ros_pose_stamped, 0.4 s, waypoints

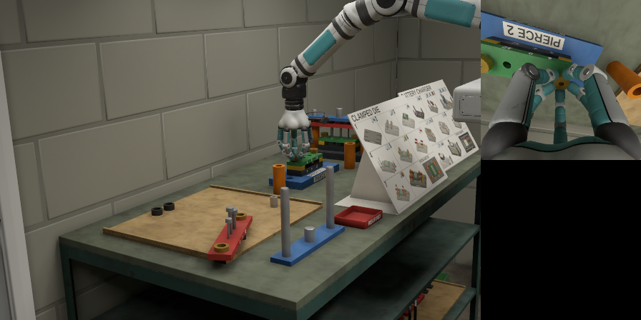R 741 -58 94, 0 -1 -100, 62 79 0, 21, tips 0 -19 145, 18 -7 146, 10 15 145, -12 14 145, -16 -5 144. Base. Camera -247 1588 544, 58 -78 -23, -81 -58 -4
pose: {position: {x: 0.7411, y: -0.0576, z: 0.0939}, orientation: {x: 0.326, y: 0.945, z: -0.003, w: 0.003}}
gripper: {position: 0.0211}
thumb: {thumb_x: 0.0000, thumb_y: -0.0191, thumb_z: 0.1450}
index: {index_x: 0.0181, index_y: -0.0074, index_z: 0.1455}
middle: {middle_x: 0.0104, middle_y: 0.0155, middle_z: 0.1452}
ring: {ring_x: -0.0117, ring_y: 0.0135, ring_z: 0.1446}
little: {little_x: -0.0164, little_y: -0.0050, little_z: 0.1443}
base: {forward: 0.0000, left: 0.0000, turn_left: 0.000}

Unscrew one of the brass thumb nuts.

pose: {position: {x: 0.7402, y: -0.0540, z: 0.0946}, orientation: {x: -0.083, y: 0.997, z: 0.001, w: 0.002}}
gripper: {position: 0.0061}
thumb: {thumb_x: 0.0000, thumb_y: -0.0079, thumb_z: 0.1389}
index: {index_x: 0.0005, index_y: -0.0008, index_z: 0.1349}
middle: {middle_x: 0.0030, middle_y: 0.0010, middle_z: 0.1363}
ring: {ring_x: 0.0020, ring_y: 0.0021, ring_z: 0.1348}
little: {little_x: -0.0002, little_y: -0.0012, little_z: 0.1352}
base: {forward: -0.0001, left: 0.0000, turn_left: 0.000}
